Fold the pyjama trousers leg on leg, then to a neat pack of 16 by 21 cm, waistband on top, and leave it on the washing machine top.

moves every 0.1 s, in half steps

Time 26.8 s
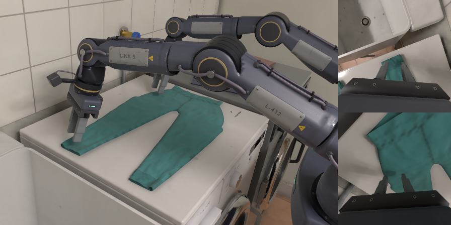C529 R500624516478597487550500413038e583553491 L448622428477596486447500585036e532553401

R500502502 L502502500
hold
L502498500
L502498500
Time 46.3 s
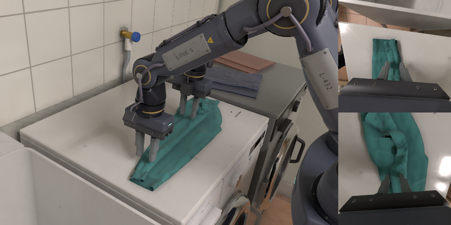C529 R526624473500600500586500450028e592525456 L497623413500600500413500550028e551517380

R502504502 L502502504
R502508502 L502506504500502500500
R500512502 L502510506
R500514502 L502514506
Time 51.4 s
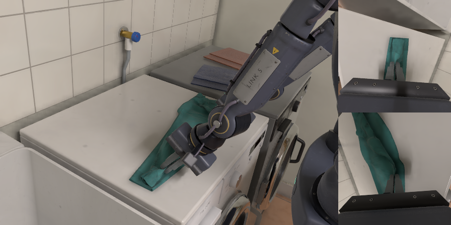C529 R545628463450582529571558459003e613515424 L510627408450582529429443541004e567506381

hold
hold
hold
R502496500498500496514 L502498500498500498513
R504496500496500490500 L502498500496500492500
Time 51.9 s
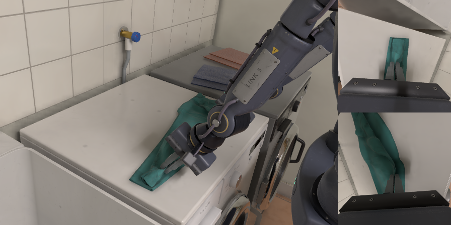C529 R545627463452583528572555458003e613515425 L510627408452583528428444542004e567506381

R504498500491500482500 L504498500489500482500
R506502500487500477500 L506500498485500477500
R508502498485500475500 L508502496485500475500
R512504495483500473500 L510502494485500473500
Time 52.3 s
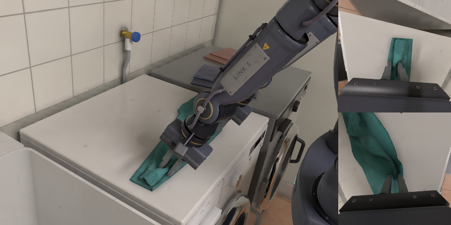C529 R546628462467593519580538454017e611512435 L511628408467593519420462546017e565507374

R516502491485500473500 L514500491485500473500
R520502491485500477500 L520502491485500475500
R522502489487500481500 L524502489487500481500
R522502489489500482500 L524502489491500484500
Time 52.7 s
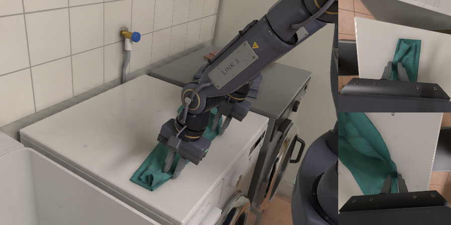C529 R550629460484598509585518451017e609511444 L514628405483598509415481549017e562508371

R523500487493500486500 L524500489493500488500
R524496489496500492500 L524496489496500490500
R522486491496500494500 L521486487496500492500
R520476495 L517478485
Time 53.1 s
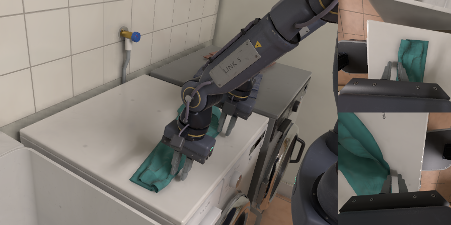C529 R554627458491599506586511450017e610510446 L519627403490599506414489550017e563508369

R516462503498500496500e526484503 L513464485498500496500
R513450513498500496500 L509452486498500496500
R509448520 L503450488
R507456524 L502454492
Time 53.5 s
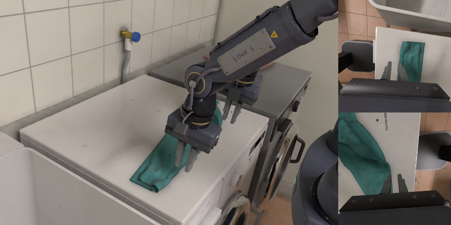C529 R556617461492600504586509450017e617506448 L520617399492600505414491550017e569505363

R503468520 L500466494
R503480512 L500478496
R502490506 L500490498
L502496500
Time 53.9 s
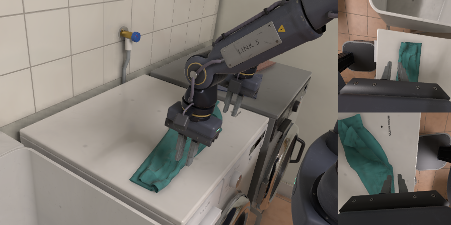C529 R556613463492600504586509450017e620504451 L519613399492600505414491550017e572504361

hold
hold
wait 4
R500498506500498500511 L500498502500504500517
R497498512 L496498500500508500500
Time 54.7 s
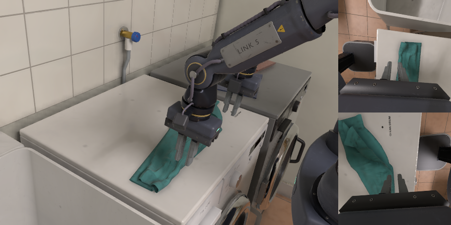C529 R556613464493600505587509451017e620505451 L519613399492600505414491551017e572504361

R495498516500496498500 L494498498500510500500
R493498518500494498500 L494498498500512500500
R491498524500494500500 L490498498500516500500
R489496528500492500500 L488498501500518500500
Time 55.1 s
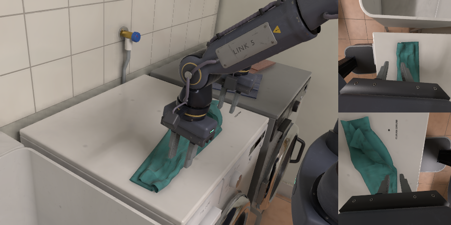C529 R554613469493600504589508455028e618505454 L517613399493600505421491560034e571504361

R489496530498492500500 L490498498500520500500
R489498530498490500500 L488498499502522502500
R487498533500490498500 L486498499502524502500
R485500535500490498500 L486498497500526500500
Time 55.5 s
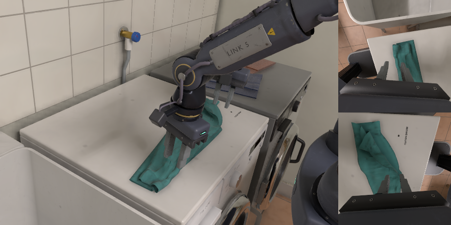C529 R551613476494600503592506461028e615507459 L514613398494600507433490573034e569505360

R484500537500488500500 L484498497500530500500
R486500537500488500500e481512517 L484500499502530500500
R488502537500488498500 L484500497502530500500
R486502537500486498500 L484502497502532502500
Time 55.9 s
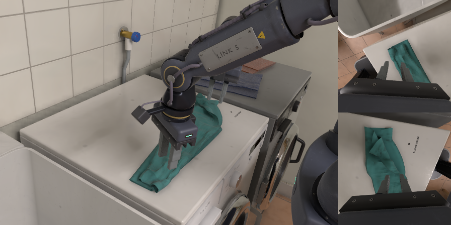C529 R547613484495600502595505470028e612509463 L509613397496599510452490587034e566507360

R484502537500486498500 L486502499500532502500
R486504537500488500500 L486502499500534500500
R487506535500486500500 L486504497502534500500
R487506533500486498500 L488504497502534500500
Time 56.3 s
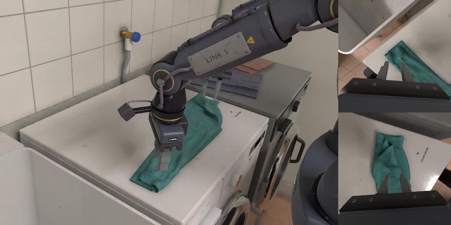C529 R543615492496600501598504481028e608512468 L506614397499599511475489596034e562509359

R487506531500486498500 L488504499500534502500
R487506529500486498500 L488506499500534502500
R489508528500486498500 L490506498502534500500
R491508524500488500500 L492506498502532500500
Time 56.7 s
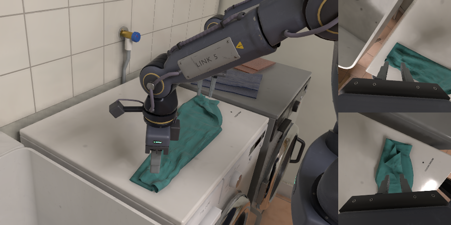C529 R540616498498600501600502491028e604516473 L503616397501599512501488599034e559511359

R493508522498488500500 L492508498502530500500
R493508520498488498500 L492508498500530500500
R493510518500488498500 L494508498500528500500
R495510516500488500500 L494506498502528502500
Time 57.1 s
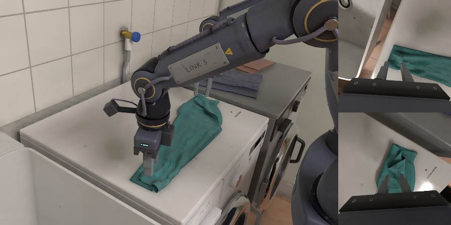C529 R538619502499600500600501500028e602519477 L501618396504599512523487596034e555514358

R497508514500490500500 L496506498502526502500
R497508512500490500500 L496506498500522500500
R496508510500492500500 L498506498500520500500e486512493
R498506510500492500500 L500506500500520500500
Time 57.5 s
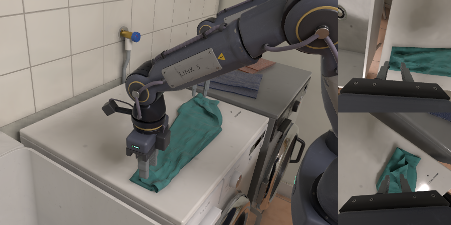C529 R537621505500600500600500507028e600521479 L500620396506599512539486591034e552516357

R500506508500492498500 L500506500500516500500
R500506506500494498500 L498504500500514502500
R498504504500496500500 L500504500500512502500
R500502504 L502502500500510500500
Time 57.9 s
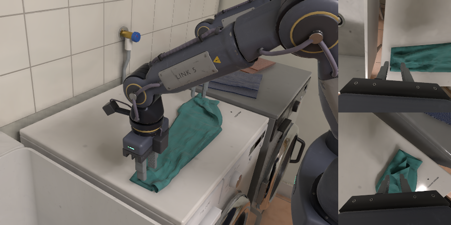C529 R536622506500600500599500512028e599523480 L499621396507599512549487586034e551517357

R502500502500498500500 L502500500
R502500500
hold
hold
R502502500
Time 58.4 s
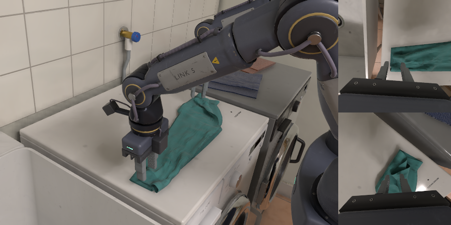C529 R536622506501600500599499512028e598523481 L499621396507599511550487586034e550517357

R502506500500502502500
R504510502
R504512502
R502516500e490508494 L502498500
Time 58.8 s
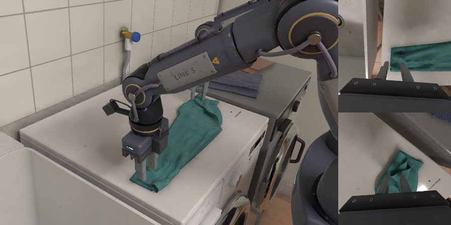C529 R537624507500600500599500511028e598524481 L499621396507599511550487586034e550517357

R502514500
R502512500
R502508502
hold
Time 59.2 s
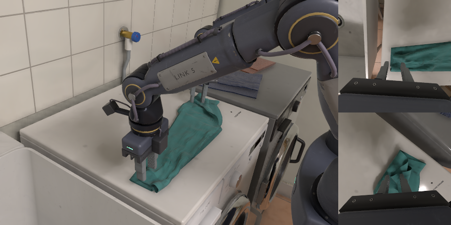C529 R536628507500600500599500511028e596525480 L499621396507599511550487586034e550517357

hold
hold
R508500500500500500492
R514500501
R514500501
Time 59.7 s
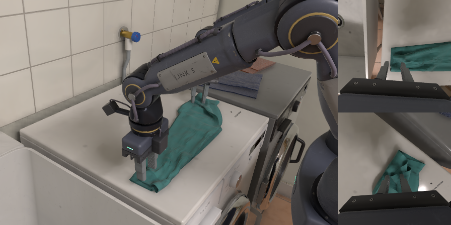C529 R538628507500600500599500511028e597525481 L499621396507599511550487586034e550517357

R512500501
R508500502500500500492
R504500502500500500492
R502500500500500500493
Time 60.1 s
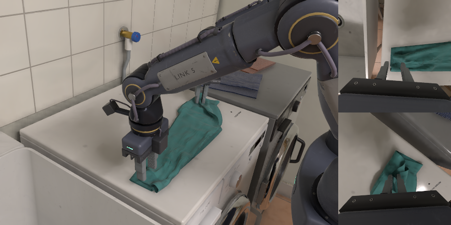C529 R539628507500600500599500511012e598524481 L499621396507599511550487586034e550517357

R502498498500500500495
R502498500500500502497
hold
R502500500500500500497
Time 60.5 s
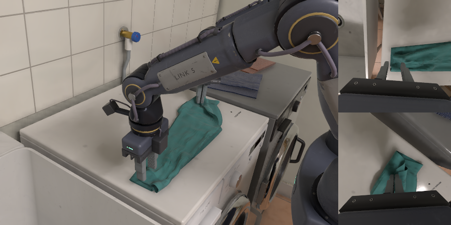C529 R539628507499600500599501511003e598524481 L499621396507599511550487586034e550517357

hold
R502498500
R504496500
R504492502500498502500
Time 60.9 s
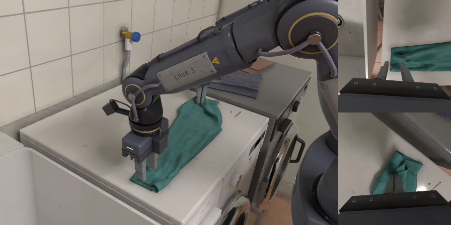C529 R539628507500600500599500511002e598524481 L499621396507599511550487586034e550517357

R506486502500498504500
R508482502500500508500
R510478504498500510500
R512478505499500512500
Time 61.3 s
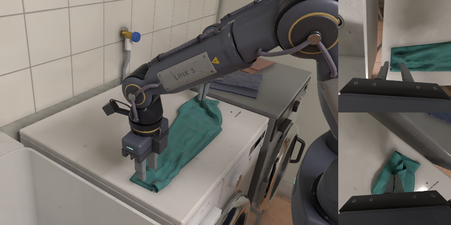C529 R540624507495600500599505512002e602520482 L499621396507599511550486586034e550517357

R516480505499500514500
R518482507499500516500
R522486509497500518500
R524492509497500518500
